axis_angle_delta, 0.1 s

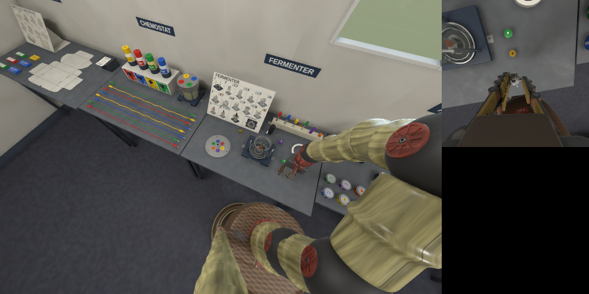R 387 -15 914, 0 0 -100, -19 -98 1, 31. Base. Camera 33 216 1722, 40 17 -90, 40 -92 0

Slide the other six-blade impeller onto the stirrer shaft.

position: 2.5 3.1 3.5; rotation: 0.37 -0.12 0.92 1.6; gripper: 2.9
base: 0.0 0.0 0.0
